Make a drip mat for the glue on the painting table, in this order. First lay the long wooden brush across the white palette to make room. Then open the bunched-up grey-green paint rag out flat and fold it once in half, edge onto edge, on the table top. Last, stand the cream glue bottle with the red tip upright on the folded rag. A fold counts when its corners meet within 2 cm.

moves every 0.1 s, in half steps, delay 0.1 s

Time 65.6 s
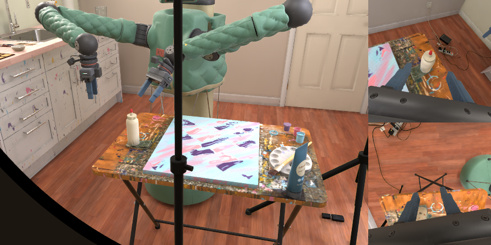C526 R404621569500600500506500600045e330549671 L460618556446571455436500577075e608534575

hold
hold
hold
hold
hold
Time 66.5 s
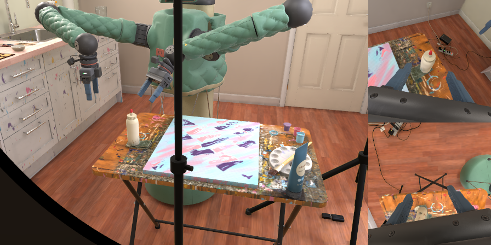C526 R404621569500600500506500600075e330549671 L460618556446571455436500577075e608534575

hold
hold
hold
hold
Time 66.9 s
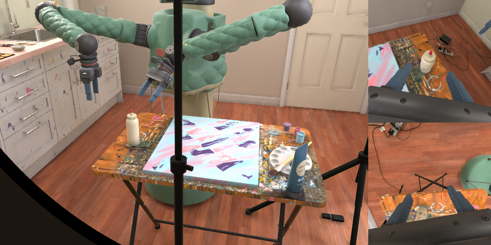C526 R404621569500600500506500600075e330549671 L460618556446571455436500577075e608534575

done
